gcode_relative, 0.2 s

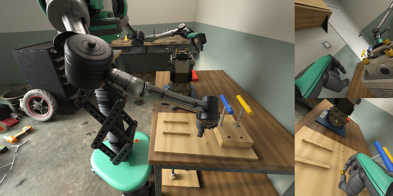R 471 -299 816, 2 3 -100, 37 93 4, 3, tips 17 33 106, 18 59 109, 6 43 71, -10 41 62, -21 40 56. L 536 156 1043, 30 -50 -81, -37 72 -59, 7, tips 15 -32 124, 15 -62 125, 6 -44 74, -10 -40 66, -22 -39 60. Base. Camera 313 -736 1242, -11 85 -51, 99 9 -6

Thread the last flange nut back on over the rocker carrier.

T1 G91 G1 X4.1 Y26.0 Z34.4 A0.0 B0.0 C0.5 S0.3
T2 G91 G1 X0.0 Y0.0 Z0.0 A0.0 B0.0 C0.0 S6.9
